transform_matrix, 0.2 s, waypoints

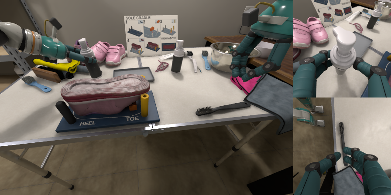R 426 -292 144, -4 9 -99, 100 5 -3, 4, tips 0 -11 145, 12 10 147, -12 11 147. L 634 165 118, 57 -61 -54, -73 -69 0, 26, tips 0 22 144, 12 -20 146, -12 -22 145. Base. Head -6 41. Camera 189 -9 294, 75 -8 -66, -10 -99 0
right matrix: -0.048 0.998 -0.035 0.426 0.994 0.051 0.094 -0.292 0.096 -0.031 -0.995 0.144; gripper: 0.004; thumb: 0.000 -0.011 0.145; index: 0.012 0.010 0.147; middle: -0.012 0.011 0.147
left matrix: 0.375 -0.728 0.574 0.634 -0.393 -0.685 -0.613 0.165 0.840 0.004 -0.543 0.118; gripper: 0.026; thumb: 0.000 0.022 0.144; index: 0.012 -0.020 0.146; middle: -0.012 -0.022 0.145
base: 0.000 0.000 0.000
head: -0.104 0.721

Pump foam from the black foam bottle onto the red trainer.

right matrix: -0.095 0.995 -0.006 0.427 0.995 0.095 0.024 -0.329 0.025 -0.004 -1.000 0.119; thumb: 0.000 -0.010 0.144; index: 0.012 0.010 0.146; middle: -0.012 0.010 0.147
left matrix: 0.375 -0.727 0.576 0.633 -0.393 -0.687 -0.611 0.165 0.840 0.003 -0.543 0.098; gripper: 0.011; thumb: 0.000 0.002 0.136; index: 0.012 -0.005 0.140; middle: -0.012 -0.005 0.140
